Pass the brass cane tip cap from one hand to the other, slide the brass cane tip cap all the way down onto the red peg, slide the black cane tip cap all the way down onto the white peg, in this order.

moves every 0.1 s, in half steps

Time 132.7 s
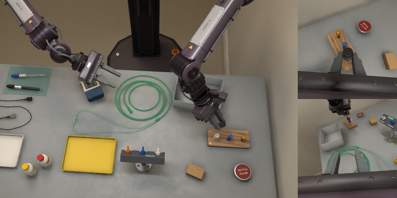C565 R468746382586542471461517409034e364706465 L559762345552575459440498420021e564673423

L516510468484502472500
L513516473485502477500
L510520480488500483500e469548491
L506524487492500489500e480548495
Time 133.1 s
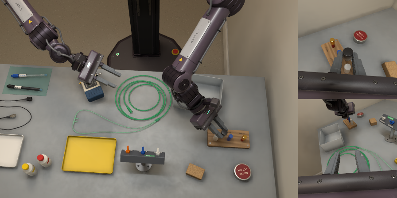C565 R467746382586542471461517409034e364706465 L561766338564560452439500420021e555681420

L504522495496500494500e490542497
L504516502
L503508504
hold
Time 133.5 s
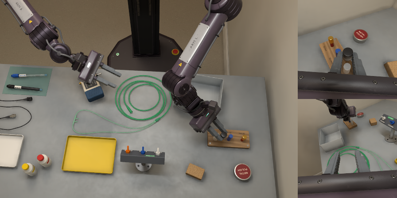C565 R468746382586542471462517409034e364706465 L562770337565558451439501420021e554687420

hold
L503498504
hold
L500498504
L494500508
L488502510
